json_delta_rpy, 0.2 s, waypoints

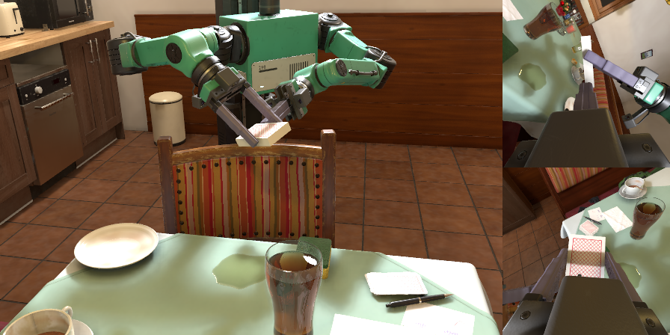R 543 -350 250, 71 34 -62, 23 -94 -25, 61. L 482 -303 237, 47 -86 -17, -20 -30 93, 0. Camera 1276 -830 557, -78 48 -40, 53 85 -3

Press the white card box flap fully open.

{"right": {"position": {"x": 0.2, "y": -1.7, "z": -1.2}, "grip": 0.71}, "left": {"position": {"x": 0.1, "y": -0.2, "z": -0.1}}}
